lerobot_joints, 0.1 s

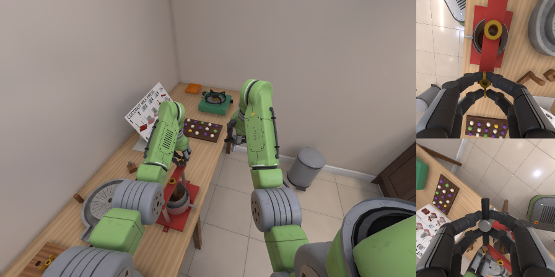R joints 12 2 79 47 129 143 -69, 592 -287 342, 31 2 -95, -95 -5 -31, 7, tips 18 -11 146, 18 12 146, -18 12 146, -18 -12 146. L joints -24 55 7 42 133 132 39, 637 -56 229, -1 -1 -100, 46 89 -1, 1, tips 19 7 147, 18 -11 147, -18 -9 147, -18 8 147. Torso joints 818. Base. Camera 115 -27 849, 69 -21 -69, -29 -96 0
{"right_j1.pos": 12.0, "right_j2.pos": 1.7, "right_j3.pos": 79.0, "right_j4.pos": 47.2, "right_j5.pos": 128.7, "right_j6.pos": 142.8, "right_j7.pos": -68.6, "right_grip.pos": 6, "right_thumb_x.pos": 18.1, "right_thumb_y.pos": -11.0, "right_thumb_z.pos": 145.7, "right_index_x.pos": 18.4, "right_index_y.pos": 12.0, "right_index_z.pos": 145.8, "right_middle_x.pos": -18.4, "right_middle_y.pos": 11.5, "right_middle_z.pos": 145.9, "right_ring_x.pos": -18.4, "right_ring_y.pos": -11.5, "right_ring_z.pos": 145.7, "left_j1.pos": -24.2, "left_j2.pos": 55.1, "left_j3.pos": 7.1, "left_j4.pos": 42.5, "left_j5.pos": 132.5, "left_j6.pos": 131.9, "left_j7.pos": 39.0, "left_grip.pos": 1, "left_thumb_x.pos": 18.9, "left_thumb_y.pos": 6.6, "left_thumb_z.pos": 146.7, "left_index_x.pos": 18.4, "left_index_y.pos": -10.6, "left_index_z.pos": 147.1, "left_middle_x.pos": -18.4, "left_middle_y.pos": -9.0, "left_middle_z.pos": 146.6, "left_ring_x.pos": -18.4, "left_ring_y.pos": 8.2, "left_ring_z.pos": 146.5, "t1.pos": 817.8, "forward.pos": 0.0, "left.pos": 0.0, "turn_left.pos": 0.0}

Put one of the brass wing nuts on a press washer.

{"right_j1.pos": 12.0, "right_j2.pos": 1.8, "right_j3.pos": 79.1, "right_j4.pos": 47.1, "right_j5.pos": 128.6, "right_j6.pos": 142.9, "right_j7.pos": -68.7, "right_grip.pos": 0, "right_thumb_x.pos": 18.1, "right_thumb_y.pos": 13.3, "right_thumb_z.pos": 131.9, "right_index_x.pos": 19.4, "right_index_y.pos": -26.8, "right_index_z.pos": 118.9, "right_middle_x.pos": -18.4, "right_middle_y.pos": -25.6, "right_middle_z.pos": 120.7, "right_ring_x.pos": -18.4, "right_ring_y.pos": 24.4, "right_ring_z.pos": 123.6, "left_j1.pos": -24.1, "left_j2.pos": 54.9, "left_j3.pos": 7.1, "left_j4.pos": 42.5, "left_j5.pos": 132.4, "left_j6.pos": 132.0, "left_j7.pos": 38.9, "left_grip.pos": 2, "left_thumb_x.pos": 18.9, "left_thumb_y.pos": 8.6, "left_thumb_z.pos": 145.7, "left_index_x.pos": 18.4, "left_index_y.pos": -11.6, "left_index_z.pos": 146.1, "left_middle_x.pos": -18.4, "left_middle_y.pos": -10.0, "left_middle_z.pos": 145.6, "left_ring_x.pos": -18.4, "left_ring_y.pos": 9.2, "left_ring_z.pos": 145.5, "t1.pos": 817.7, "forward.pos": 0.0, "left.pos": 0.0, "turn_left.pos": 0.0}
